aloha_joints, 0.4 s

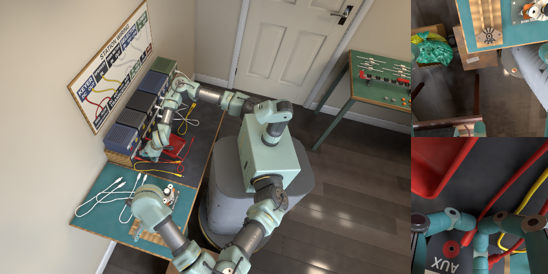R joints 88 32 -105 105 88 -93 40, 558 -168 10, 37 -14 -92, 37 93 1, 4, tips 0 -13 133, 5 4 132, -8 6 132. L joints 120 49 -93 97 -118 136 -89, 458 282 310, 0 0 -100, 0 -100 0, 142, tips 0 82 147, 71 -41 147, -71 -41 147. Torso joints 261. Base. Camera 352 508 1190, -8 -55 -83, -100 6 5
[2.103, 0.849, -1.621, 1.700, -2.059, 2.373, -1.557, 1.00, 0.000, 0.082, 0.147, 0.071, -0.041, 0.147, -0.071, -0.041, 0.147, 1.537, 0.556, -1.837, 1.833, 1.536, -1.625, 0.695, 0.03, 0.000, -0.013, 0.133, 0.005, 0.004, 0.132, -0.008, 0.006, 0.132, 0.261, 0.000, 0.000, 0.000]

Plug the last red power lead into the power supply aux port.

[2.103, 0.848, -1.621, 1.700, -2.059, 2.373, -1.557, 1.00, 0.000, 0.082, 0.147, 0.071, -0.041, 0.147, -0.071, -0.041, 0.147, 1.537, 0.567, -1.833, 1.830, 1.534, -1.620, 0.679, 0.00, 0.000, -0.007, 0.129, -0.001, -0.001, 0.127, -0.002, 0.001, 0.127, 0.261, 0.000, 0.000, 0.000]
